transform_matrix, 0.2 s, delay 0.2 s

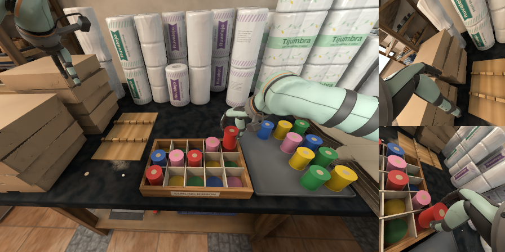R 551 -13 123, 0 0 -100, 66 75 0, 41, tips 13 13 105, 18 66 105, 3 67 105. L 503 453 302, 0 0 -100, -50 -86 0, 81, tips 12 10 103, 18 -89 104, 3 -90 105. Base. Head 14 29. Camera 195 23 449, 73 21 -65, 24 -97 -5
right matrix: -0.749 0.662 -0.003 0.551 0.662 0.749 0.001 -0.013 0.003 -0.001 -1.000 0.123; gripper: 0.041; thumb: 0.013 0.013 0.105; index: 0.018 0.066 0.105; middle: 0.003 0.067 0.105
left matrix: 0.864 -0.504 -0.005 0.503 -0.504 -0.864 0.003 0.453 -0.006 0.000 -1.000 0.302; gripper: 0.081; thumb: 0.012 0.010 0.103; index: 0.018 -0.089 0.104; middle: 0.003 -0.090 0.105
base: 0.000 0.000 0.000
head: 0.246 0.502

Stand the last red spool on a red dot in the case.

right matrix: -0.749 0.662 -0.003 0.551 0.662 0.749 0.001 -0.013 0.003 -0.001 -1.000 0.077; gripper: 0.026; thumb: 0.014 0.027 0.102; index: 0.017 0.058 0.104; middle: 0.004 0.063 0.104
left matrix: 0.864 -0.504 -0.005 0.504 -0.504 -0.864 0.004 0.453 -0.006 -0.001 -1.000 0.302; thumb: 0.012 0.010 0.104; index: 0.018 -0.089 0.105
